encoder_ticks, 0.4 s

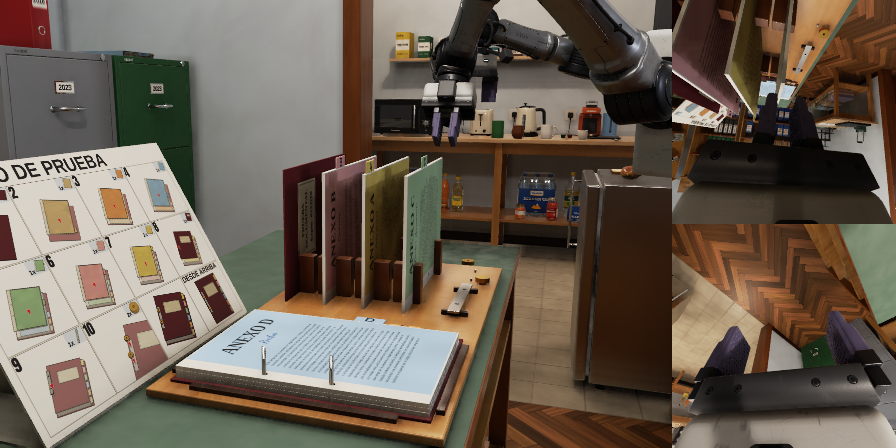R joints 103 -1 -81 74 -80 102 -104, 508 101 331, 0 0 -100, 0 100 0, 94. L joints -7 128 -2 132 102 -91 161, 295 463 261, -28 48 -83, -87 -50 1, 18. Torso joints 332. Base. Camera -501 1403 340, 75 -63 -20, -65 -76 0
3223,2041,1126,2885,1143,3209,869,94,1966,3501,2031,3553,3209,1016,3874,18,332,0,0,2048

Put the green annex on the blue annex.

3222,2041,1126,2886,1143,3209,869,94,1935,3496,2042,3547,3202,1033,3895,18,332,0,0,2048
